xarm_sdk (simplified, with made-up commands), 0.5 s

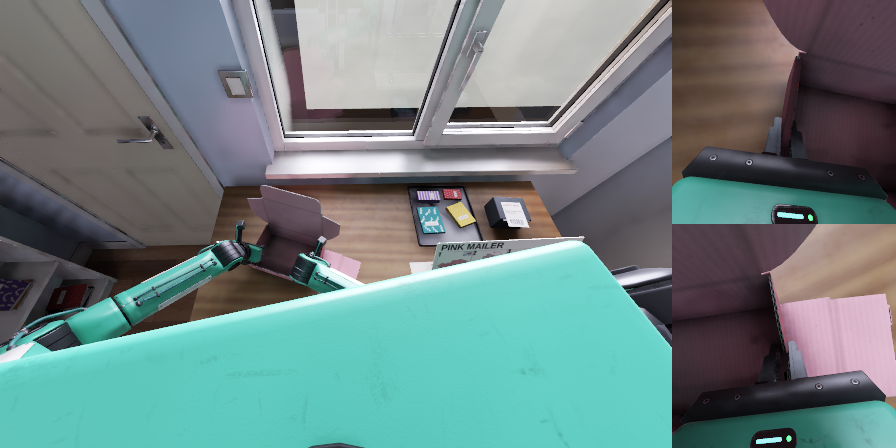R 436 -12 18, 37 -19 -91, -46 -89 -1, 14. L 541 192 36, 46 -26 -85, -49 -87 0, 8. Base. Head -12 60. Camera 118 -11 865, 49 -11 -87, -21 -98 0
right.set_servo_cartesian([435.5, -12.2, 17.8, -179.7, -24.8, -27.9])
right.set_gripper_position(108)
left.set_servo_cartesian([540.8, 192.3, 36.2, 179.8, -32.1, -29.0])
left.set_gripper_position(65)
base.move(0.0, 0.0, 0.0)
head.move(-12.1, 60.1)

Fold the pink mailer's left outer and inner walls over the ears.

right.set_servo_cartesian([434.4, -14.4, 32.9, -179.9, -22.8, -27.8])
right.set_gripper_position(154)
left.set_servo_cartesian([540.8, 191.2, 32.1, 179.7, -31.9, -28.1])
left.set_gripper_position(33)
